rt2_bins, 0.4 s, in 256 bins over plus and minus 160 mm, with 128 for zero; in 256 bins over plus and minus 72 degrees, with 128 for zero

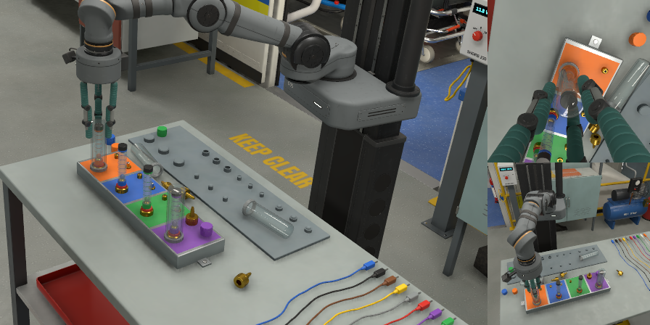R 699 -14 145, 0 0 -100, -31 -95 0, 35. Base. Camera 1232 1496 990, -46 -74 -50, -87 48 9

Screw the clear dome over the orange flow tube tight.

0 128 128 129 128 128 128 154 128 128 128
